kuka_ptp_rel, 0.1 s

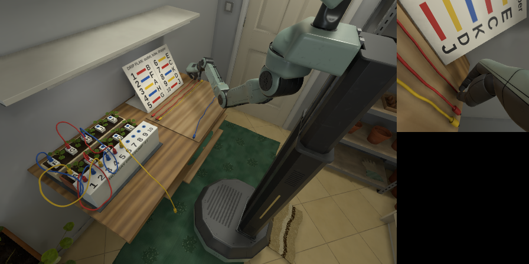R joints 43 39 63 12 -54 -53, 680 -523 834, 8 -47 -88, 100 -2 10, 0, tips 20 45 148, 22 68 150, 8 52 90, -13 48 80. Torso joints 569. Base. Camera 79 674 1613, 27 -64 -72, -88 -47 9

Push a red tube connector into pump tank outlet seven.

PTP_REL {A1 0.18, A2 1.17, A3 -2.38, A4 0.43, A5 1.24, A6 -0.83}
